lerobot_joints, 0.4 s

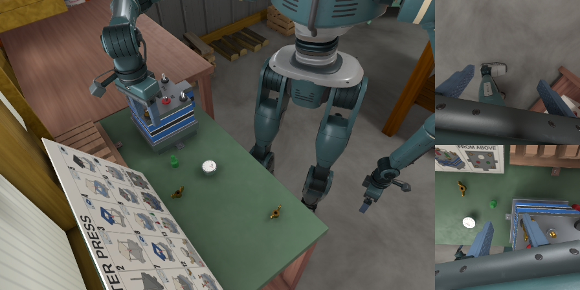R joints 74 57 -72 97 -98 96 50, 475 -305 1038, -1 0 -100, -19 -98 0, 51. L joints 6 35 -93 50 -162 15 -25, 97 327 495, -1 -1 -100, 99 -17 -1, 110. Torso joints 487. Camera 853 134 1533, -55 -35 -75, -46 88 -7
{"right_j1.pos": 74.1, "right_j2.pos": 56.6, "right_j3.pos": -71.6, "right_j4.pos": 97.3, "right_j5.pos": -97.7, "right_j6.pos": 96.1, "right_j7.pos": 49.9, "right_grip.pos": 47, "left_j1.pos": 6.3, "left_j2.pos": 34.7, "left_j3.pos": -93.3, "left_j4.pos": 50.1, "left_j5.pos": -161.8, "left_j6.pos": 15.4, "left_j7.pos": -24.6, "left_grip.pos": 100, "t1.pos": 486.9}

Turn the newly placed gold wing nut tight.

{"right_j1.pos": 72.0, "right_j2.pos": 64.3, "right_j3.pos": -71.0, "right_j4.pos": 108.1, "right_j5.pos": -96.8, "right_j6.pos": 95.0, "right_j7.pos": 40.1, "right_grip.pos": 47, "left_j1.pos": 6.3, "left_j2.pos": 34.7, "left_j3.pos": -93.3, "left_j4.pos": 50.0, "left_j5.pos": -161.9, "left_j6.pos": 15.4, "left_j7.pos": -24.6, "left_grip.pos": 100, "t1.pos": 486.9}
